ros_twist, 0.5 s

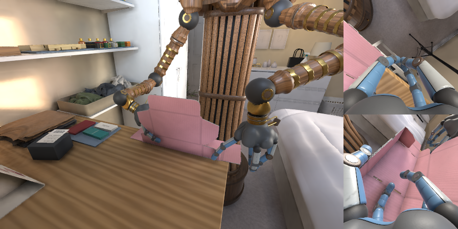R 550 -208 819, -5 86 -51, 100 0 -9, 178, tips 0 -107 178, 10 0 179, 4 91 180, -40 0 174. L 655 198 811, -1 11 -99, -7 99 11, 128, tips 0 9 179, 13 -1 181, 0 -138 161, -13 -1 181. Base. Camera 1193 98 1235, -84 -35 -42, -38 92 -1

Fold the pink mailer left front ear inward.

right_twist: {linear: {x: 0.000, y: 0.000, z: 0.000}, angular: {x: 0.00, y: 0.00, z: 0.00}}
right_gripper: {position: 0.155}
right_thumb: {thumb_x: 0.000, thumb_y: 0.011, thumb_z: 0.004}
right_index: {index_x: 0.000, index_y: 0.000, index_z: 0.000}
right_middle: {middle_x: -0.005, middle_y: -0.013, middle_z: 0.000}
right_ring: {ring_x: -0.001, ring_y: 0.002, ring_z: 0.000}
left_twist: {linear: {x: 0.000, y: 0.000, z: 0.000}, angular: {x: 0.00, y: 0.00, z: 0.00}}
left_gripper: {position: 0.128}
left_thumb: {thumb_x: 0.000, thumb_y: 0.000, thumb_z: 0.000}
left_index: {index_x: 0.000, index_y: 0.000, index_z: 0.000}
left_middle: {middle_x: 0.000, middle_y: 0.000, middle_z: 0.000}
left_ring: {ring_x: 0.000, ring_y: 0.000, ring_z: 0.000}
cmd_vel: {linear: {x: 0.000, y: 0.000}, angular: {z: 0.000}}
